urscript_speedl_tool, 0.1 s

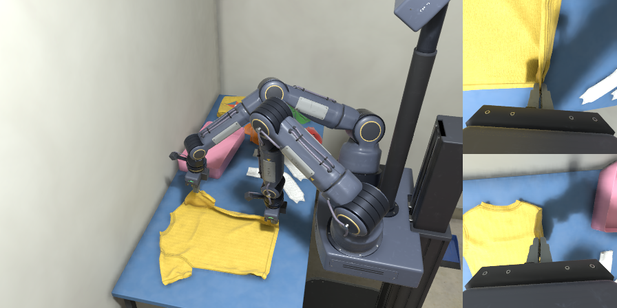R -164 1029 1151, -8 99 15, 27 -13 96, 2. L 124 1110 1060, 7 97 23, 26 -24 94, 3. Base. Camera 1159, -2 60 80, 100 3 0

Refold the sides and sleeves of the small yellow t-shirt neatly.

speedl(in_tool([-0.001, -0.087, -0.009, -0.07, 0.08, 0.02]), a=5) # right
rq_move(254) # right
speedl(in_tool([-0.001, -0.023, -0.007, -0.21, 0.01, 0.00]), a=5) # left
rq_move(255) # left
set_base([0.000, 0.000, 0.00])
